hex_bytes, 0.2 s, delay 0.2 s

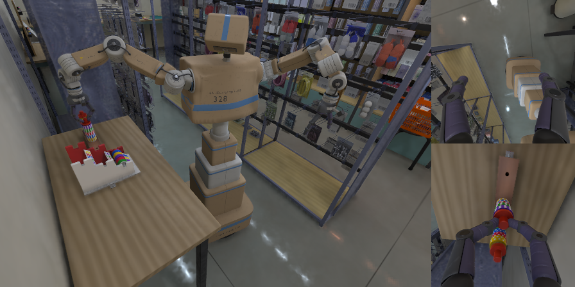R -651 610 979, -1 100 0, -73 -1 -68, 11, tips 0 -14 144, 0 14 145. L 509 538 861, 0 100 0, -91 0 -42, 126, tips 0 75 146, 0 -74 147. Base. Camera 772, 3 60 80, 100 -5 0

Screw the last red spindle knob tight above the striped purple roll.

7F58037FF80C7E3B4CFFF800800800800800800800800800800800800000800800800800800800800800800
